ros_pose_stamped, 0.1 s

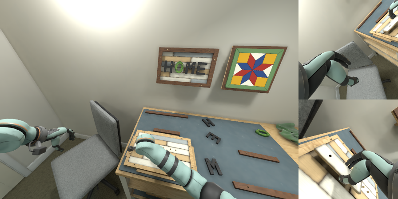R 489 2 60, 1 -5 -100, 98 -20 2, 30, tips 13 16 104, 18 58 105, 3 58 105. L 413 371 207, 0 0 -100, -98 18 0, 41, tips 13 -12 105, 18 -66 105, 3 -66 106. Base. Head 0 27. Camera 136 3 621, 84 0 -54, 0 -100 0
right_pose: {position: {x: 0.4887, y: 0.0016, z: 0.0603}, orientation: {x: 0.773, y: 0.634, z: -0.012, w: 0.025}}
right_gripper: {position: 0.0295}
right_thumb: {thumb_x: 0.0129, thumb_y: 0.0159, thumb_z: 0.1043}
right_index: {index_x: 0.0175, index_y: 0.0580, index_z: 0.1053}
right_middle: {middle_x: 0.0032, middle_y: 0.0581, middle_z: 0.1053}
left_pose: {position: {x: 0.4125, y: 0.3709, z: 0.2072}, orientation: {x: -0.642, y: 0.767, z: 0.001, w: 0.002}}
left_gripper: {position: 0.0415}
left_thumb: {thumb_x: 0.0127, thumb_y: -0.0124, thumb_z: 0.1046}
left_index: {index_x: 0.0180, index_y: -0.0665, index_z: 0.1055}
left_middle: {middle_x: 0.0032, middle_y: -0.0664, middle_z: 0.1057}
base: {forward: 0.0000, left: 0.0000, turn_left: 0.000}
head: {pan: -0.001, tilt: 0.475}

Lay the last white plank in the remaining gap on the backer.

right_pose: {position: {x: 0.4891, y: 0.0074, z: 0.0548}, orientation: {x: 0.773, y: 0.634, z: -0.010, w: 0.022}}
right_gripper: {position: 0.0146}
right_thumb: {thumb_x: 0.0139, thumb_y: 0.0303, thumb_z: 0.1015}
right_index: {index_x: 0.0173, index_y: 0.0500, index_z: 0.1033}
right_middle: {middle_x: 0.0034, middle_y: 0.0540, middle_z: 0.1043}
left_pose: {position: {x: 0.4122, y: 0.3703, z: 0.2076}, orientation: {x: -0.642, y: 0.767, z: 0.002, w: 0.003}}
left_gripper: {position: 0.0418}
left_index: {index_x: 0.0179, index_y: -0.0666, index_z: 0.1055}
head: {pan: -0.001, tilt: 0.476}
